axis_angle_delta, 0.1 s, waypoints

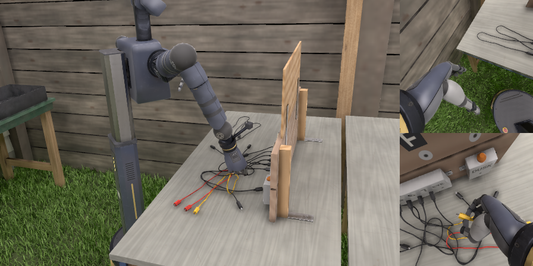R 233 -542 101, 37 61 -70, 7 -77 -63, 2, tips 18 34 106, 18 58 107, 7 45 62, -10 43 55, -22 42 50. L 390 330 193, -27 -33 -90, -95 -9 31, 96, tips 15 12 123, 21 -106 124, 4 -106 125, -13 -107 122, -28 -104 102. Base. Camera -478 -1726 828, 38 84 -38, 90 -43 -5

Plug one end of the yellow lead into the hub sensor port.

right position: 3.6 0.6 -0.7; rotation: 0.17 -0.03 -0.99 31.3; gripper: 0.0; thumb: 0.2 0.9 -0.5; index: 0.2 -0.9 -0.4; middle: 0.0 0.0 -0.1; ring: 0.0 0.0 0.0; little: 0.1 0.0 0.0
left position: 0.0 0.0 0.0; rotation: -0.54 0.84 -0.02 0.1
base: 0.0 0.0 0.0
